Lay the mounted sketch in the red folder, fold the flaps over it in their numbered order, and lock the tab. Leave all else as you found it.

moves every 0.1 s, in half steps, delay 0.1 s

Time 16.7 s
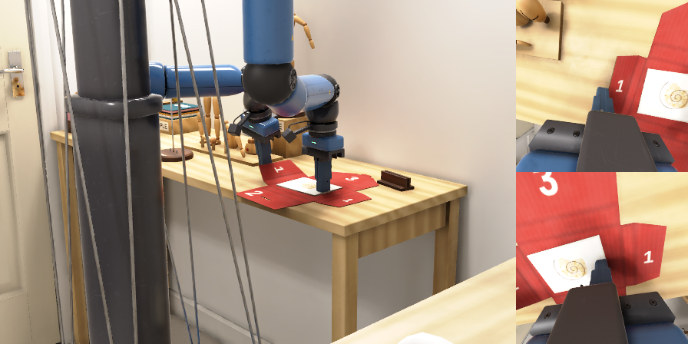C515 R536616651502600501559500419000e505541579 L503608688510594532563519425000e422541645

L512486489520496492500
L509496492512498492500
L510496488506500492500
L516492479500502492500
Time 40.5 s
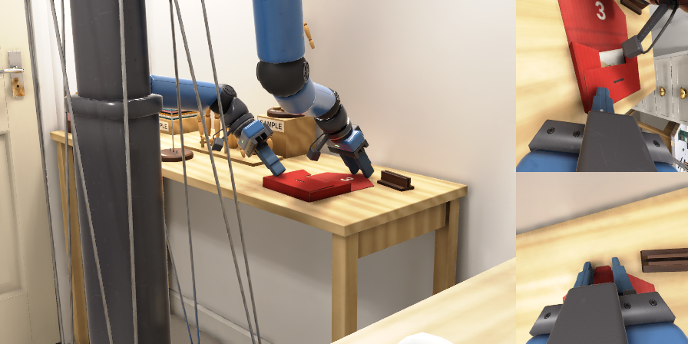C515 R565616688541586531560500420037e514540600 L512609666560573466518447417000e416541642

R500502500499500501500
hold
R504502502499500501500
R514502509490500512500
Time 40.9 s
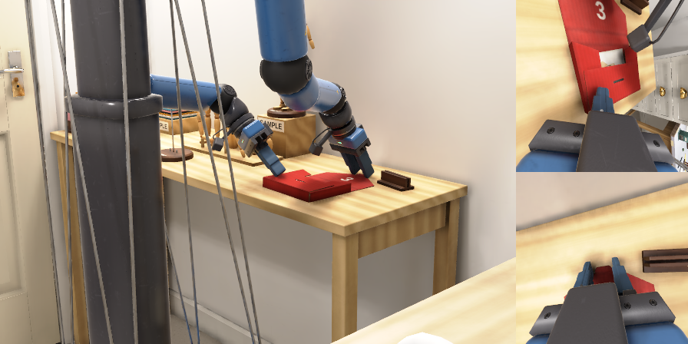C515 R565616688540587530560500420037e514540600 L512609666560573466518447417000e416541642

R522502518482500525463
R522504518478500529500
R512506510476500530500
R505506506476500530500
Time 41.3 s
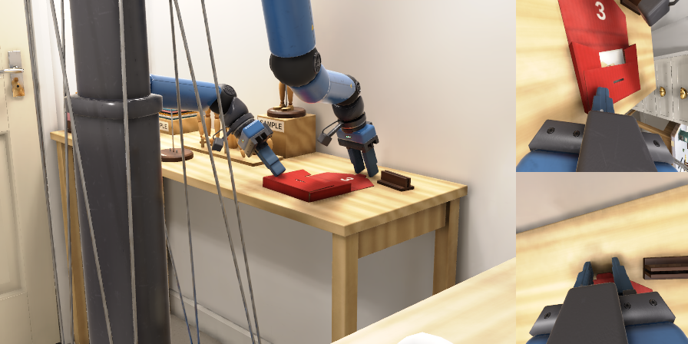C515 R568616690526595520560500420037e520536610 L512609666560573466518447417000e416541642

R501506501478500529500
R500506500481500523500
R499504499488500517500
R499504499494500508500
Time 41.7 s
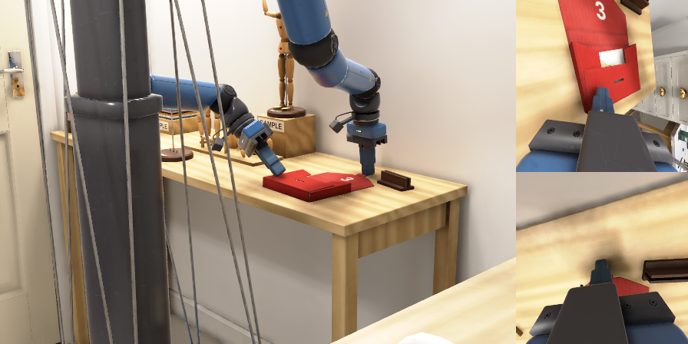C515 R568617690505600504560500420000e530529624 L512609666560573466518447417000e416541642

R497504497497500503500
R493504496
R492504494
R493500496
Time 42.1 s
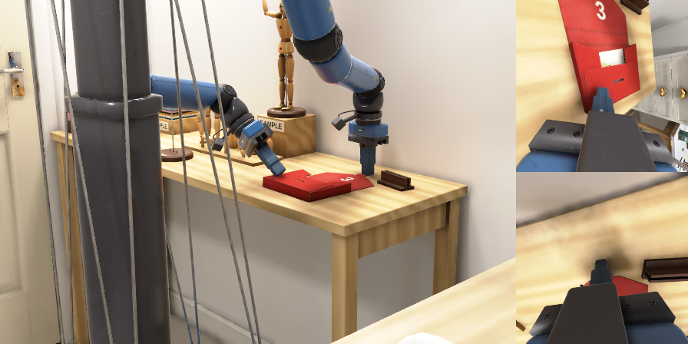C515 R568617690502600501560500420000e531527625 L512609666560573466518447417000e416541642

R494498497
R494496497
R493494496
R490494493
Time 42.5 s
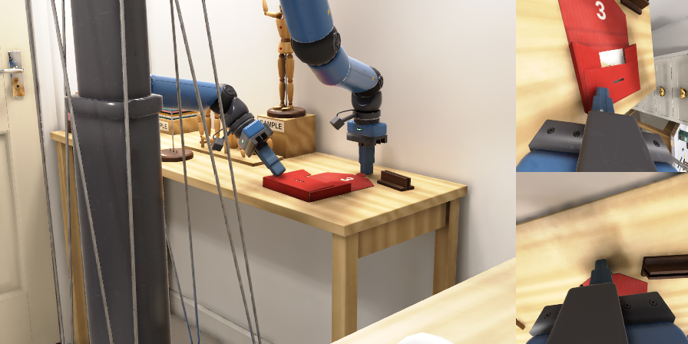C515 R567617689502600501560500420000e530529624 L512610666560573466518447417000e416541642

R489498491
R489502491
R490504493
R492506494
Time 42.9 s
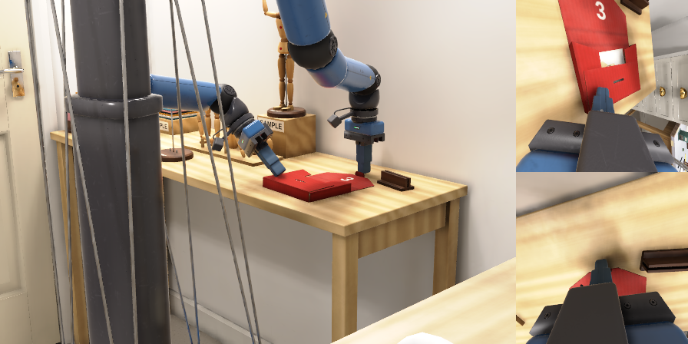C515 R565615688502600501560500420000e528530621 L512609666560573466518447417000e416541642

R493510496
R496510498
hold
R503496503
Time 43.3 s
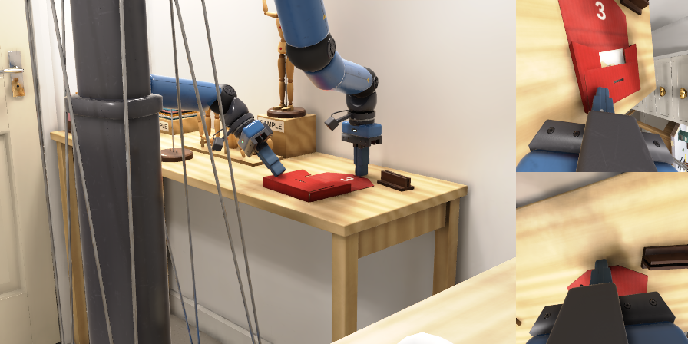C515 R563617687502600501560500420000e527531620 L512609666560573466518447417000e416541642

R507492504
R514498512
R518504513
R511510509
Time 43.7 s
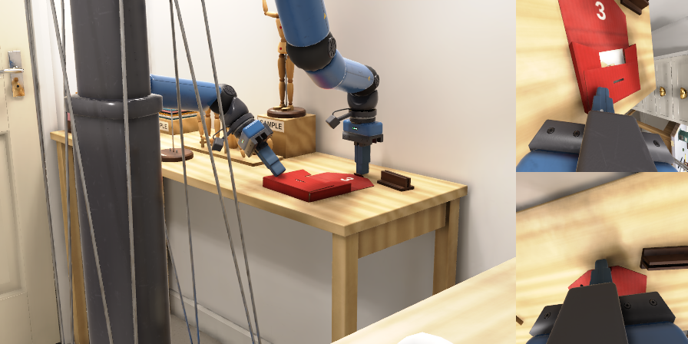C515 R565616688502600501560500420000e528530621 L512609666560573466518447417000e416541642

R503512503
R496508498
R494504497
R493504496
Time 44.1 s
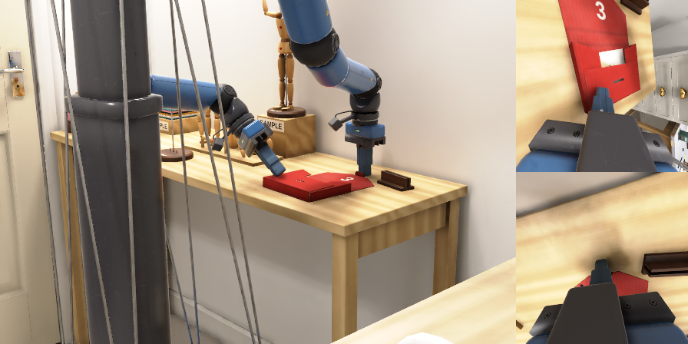C515 R566617688502600501560500420000e529529623 L512609666560573466518447417000e416541642

hold
R496500498
R496494498
R496486498
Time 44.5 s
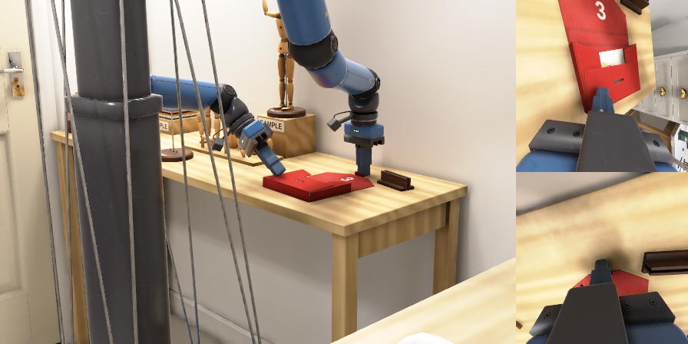C515 R565617688502600501560500420000e528530621 L512610666560573466518447417000e416541642

R496482496
R493476496
R492470494
R486462491
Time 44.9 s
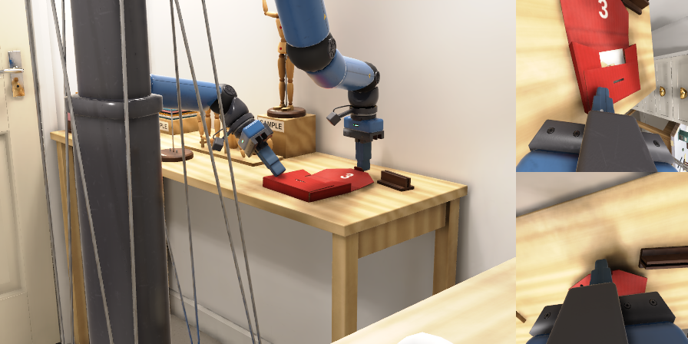C515 R565613688502600502560500420000e527531619 L512610666560573466518447417000e416541642

R482456487
R475458479497500506500
R468464475493500510500
R463474472491500511500
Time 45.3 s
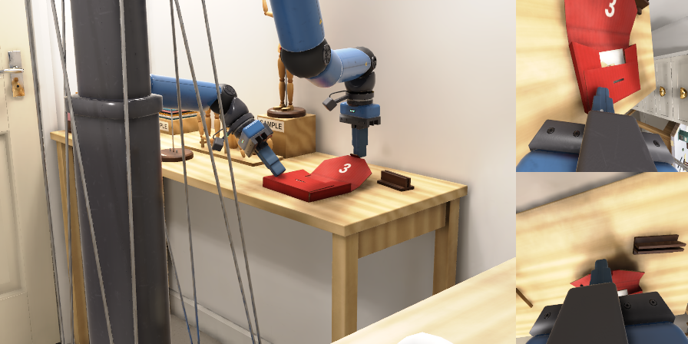C515 R561602685501600501560500420000e523534614 L512609666560573466518447417000e416541642

R463484472491500511500
R466492475491500511500
R472496479493500510500
R483502488
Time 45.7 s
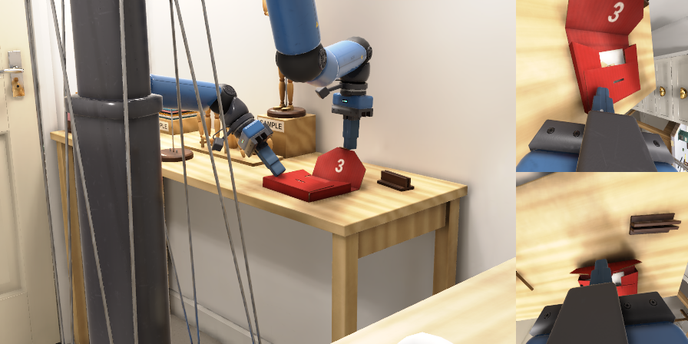C515 R554598679494600496560500420000e521536611 L512609666560573466518447417000e416541642

R493504496497500503500
R497506497
hold
R500506500
R504498502501500499500
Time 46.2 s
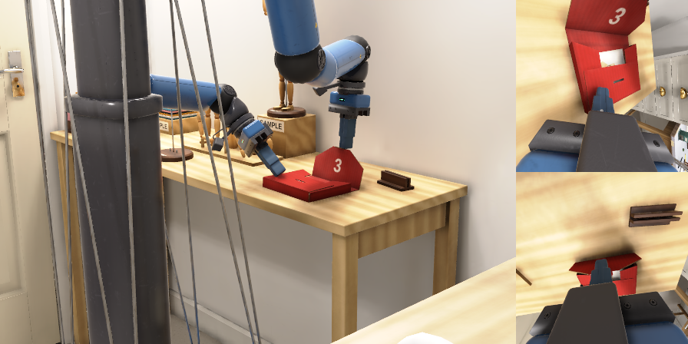C515 R552597679492600494560500420000e521536611 L512609666560573466518447417000e416541642

R511490509503500497500
R528498521504500493500
R543512534506500492500
R547532536506500492500
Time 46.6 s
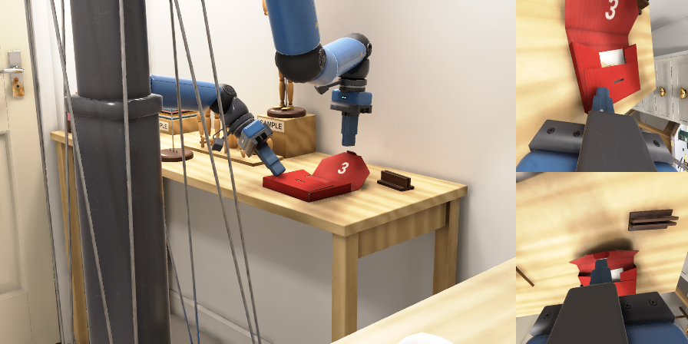C515 R555596681495600496560500420000e522535612 L512609666560573466518447417000e416541642

R545548534504500493500
R533560527504500493500
R521562516504500496500
R507546504503500497500
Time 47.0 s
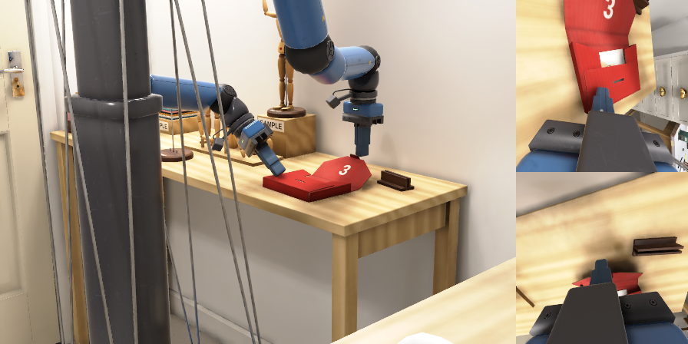C515 R564606687500600500560500420000e527532619 L512609666560573466518447417000e416541642

R496522498
R485498490
R478480482
R474466481498500504500
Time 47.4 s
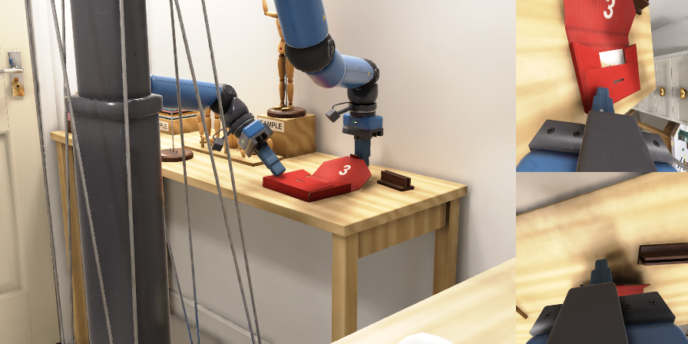C515 R564611687502600501560500420000e526532618 L512609666560573466518447417000e416541642

R474460481494500508500
R471464478491500511500
R470470479491500511500
R472478479493500510500
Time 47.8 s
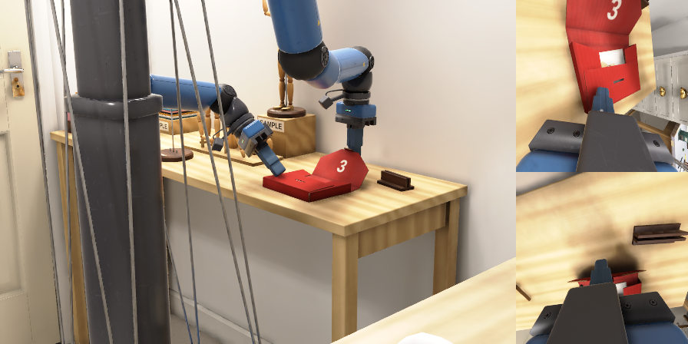C515 R557603682497600498560500420000e523535613 L512609666560573466518447417000e416541642

R477486484496500507500
R486494491497500503500
hold
R500502500499500501500
